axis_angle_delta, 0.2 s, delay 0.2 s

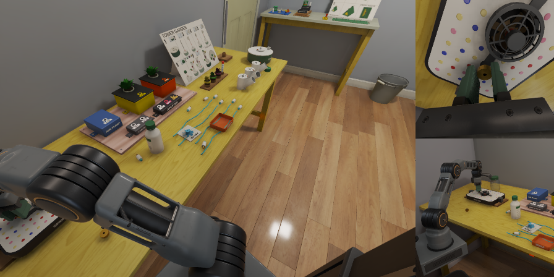R 554 292 72, 1 0 -100, -55 -83 -1, 22. Base. Camera -4 106 588, 49 -53 -69, -73 -68 0

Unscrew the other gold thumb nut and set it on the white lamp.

position: 0.0 0.0 0.0; rotation: -0.01 0.00 1.00 53.2; gripper: 1.8
base: 0.0 0.0 0.0
